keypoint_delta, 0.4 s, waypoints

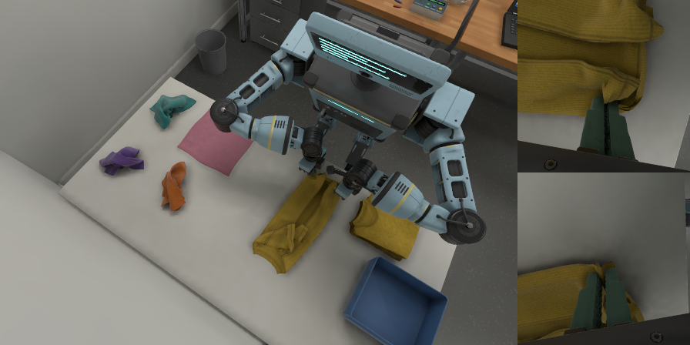R 221 1063 483, 17 98 -12, 62 -1 78, 6. L 316 1063 405, -10 99 9, 62 -1 79, 2. Base. Camera 1898, 1 91 41, 100 -1 0

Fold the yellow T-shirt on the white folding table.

R490467488506500505500500498 L491468487499500499505500506 B500500500
